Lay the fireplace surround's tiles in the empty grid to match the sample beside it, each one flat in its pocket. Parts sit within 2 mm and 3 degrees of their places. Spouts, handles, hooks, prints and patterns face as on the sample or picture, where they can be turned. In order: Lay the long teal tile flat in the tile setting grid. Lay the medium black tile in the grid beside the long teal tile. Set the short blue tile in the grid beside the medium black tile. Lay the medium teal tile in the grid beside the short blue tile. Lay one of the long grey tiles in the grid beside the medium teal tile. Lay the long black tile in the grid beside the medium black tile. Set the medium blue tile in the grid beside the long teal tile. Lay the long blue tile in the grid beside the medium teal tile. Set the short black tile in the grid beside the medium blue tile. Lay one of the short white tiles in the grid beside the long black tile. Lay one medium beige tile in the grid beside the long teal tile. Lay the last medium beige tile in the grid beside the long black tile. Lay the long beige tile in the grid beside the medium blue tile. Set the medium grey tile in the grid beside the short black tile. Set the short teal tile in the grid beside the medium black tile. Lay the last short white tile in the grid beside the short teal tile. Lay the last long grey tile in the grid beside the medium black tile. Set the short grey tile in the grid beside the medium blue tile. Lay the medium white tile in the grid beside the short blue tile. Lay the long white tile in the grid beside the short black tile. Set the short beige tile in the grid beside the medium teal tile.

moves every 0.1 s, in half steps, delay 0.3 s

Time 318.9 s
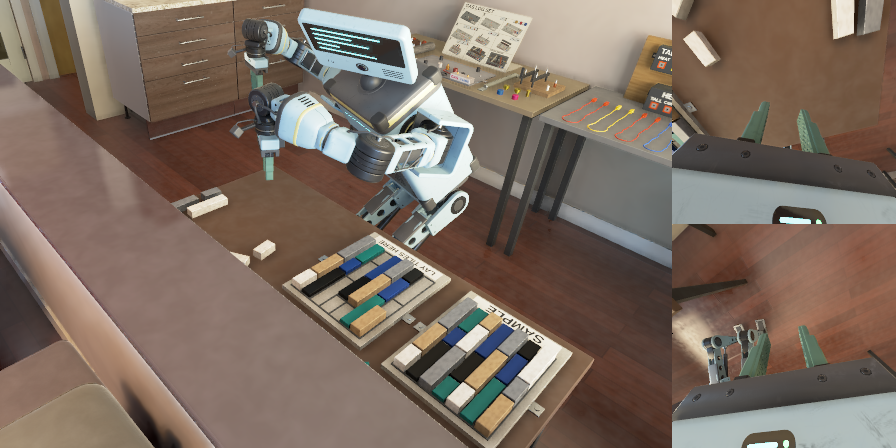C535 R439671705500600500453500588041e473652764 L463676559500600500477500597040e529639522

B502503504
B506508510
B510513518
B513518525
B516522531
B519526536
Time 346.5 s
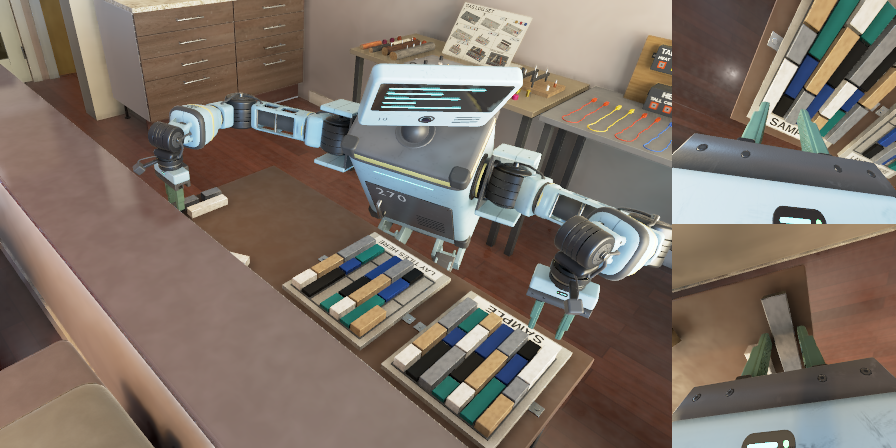C535 R397705560500600500431500572037e435658626 L612678423500600501413500550040e672650464

hold
hold
hold
R500500500500500500493
R500500500500500500504
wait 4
R500482500
R502460498
R513436489
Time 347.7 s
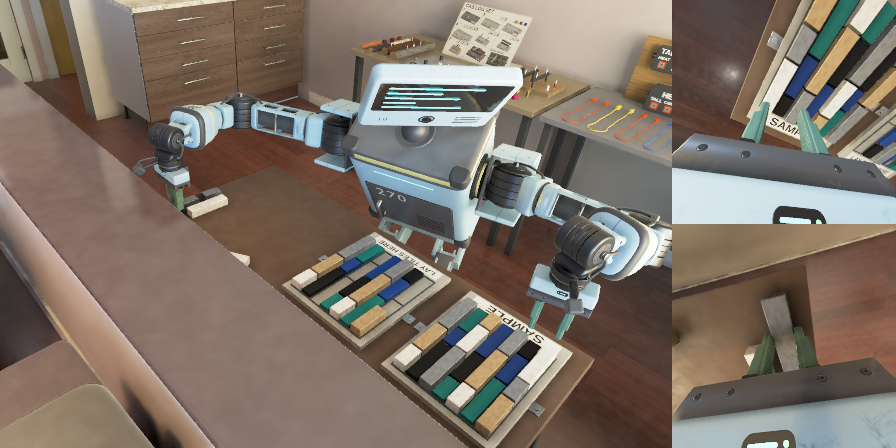C535 R397705560500600500431500572028e435658626 L612678423500600500413500550040e672650464

R528424478
R553436460
R574460445
R584482436
R587494434500500498500
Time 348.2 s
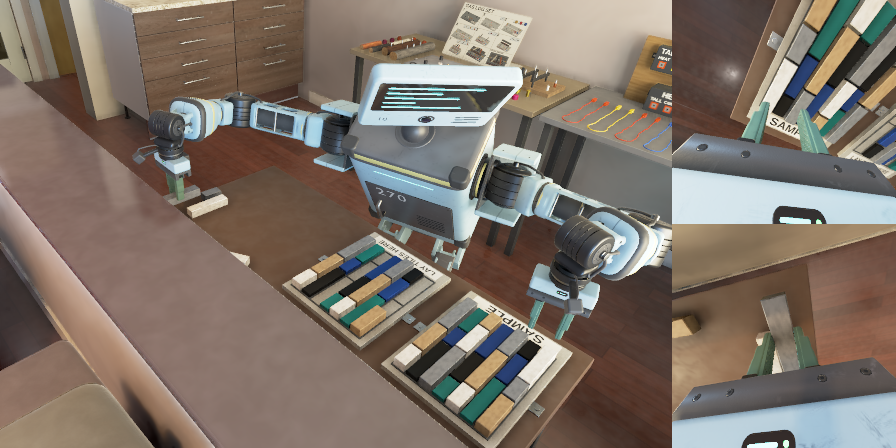C535 R401692557500600500431500572028e434656622 L612678423500600500413500550040e672650464

R588500436e489486459 Le500500502
R588500436e491482453
R587498434
R587500434
R588498436
